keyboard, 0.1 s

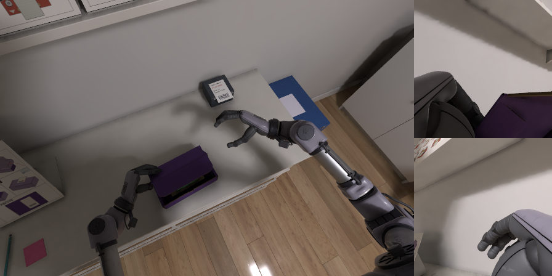R 57 587 284, -82 50 -28, -52 -46 72, 63, tips 15 8 124, 24 86 125, 5 86 125, -14 86 122, -36 86 109. L -176 707 194, 74 42 53, 24 57 -78, 2, tips 16 -29 124, 20 -47 124, 5 -46 125, -11 -47 120, -28 -48 109. Base. Camera 1662, 0 91 42, 100 0 0

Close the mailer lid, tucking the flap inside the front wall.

R> x1 L> x2 thumb -1 12 4 index 0 -5 2 middle 0 -5 4
